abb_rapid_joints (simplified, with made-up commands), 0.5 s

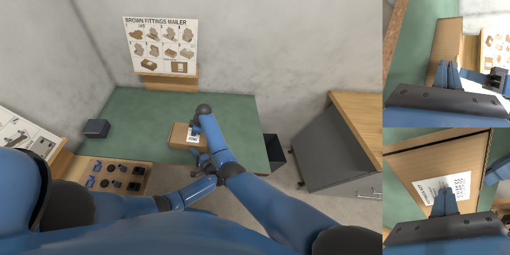R joints -25 32 67 11 -92 -63, 575 62 91, 2 21 -98, -100 1 -2, 6. L joints -52 9 65 -75 -91 3, 477 56 55, 71 66 -25, 34 -1 94, 6. Torso joints 720. Base. Head 8 55. Camera 99 10 835, 57 8 -82, 14 -99 0
T_ROB_R: MoveAbsJ [-25.2,31.9,67.0,10.5,-92.4,-63.5], v10, fine, tool0;
T_ROB_R: g_MoveTo 5.7;
T_ROB_L: MoveAbsJ [-52.0,9.1,65.3,-74.8,-90.9,2.9], v10, fine, tool0;
T_ROB_L: g_MoveTo 6.4;
Set_torso [719.9];
Set_base [0.0,0.0,0.0];
Set_head [8.1,55.0];

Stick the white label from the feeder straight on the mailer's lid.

T_ROB_R: MoveAbsJ [-26.5,27.0,75.9,10.9,-97.2,-60.9], v80, fine, tool0;
T_ROB_R: g_MoveTo 17.4;
T_ROB_L: MoveAbsJ [-51.9,7.3,68.8,-74.8,-91.3,1.2], v30, fine, tool0;
T_ROB_L: g_MoveTo 21.3;
Set_head [8.0,55.0];
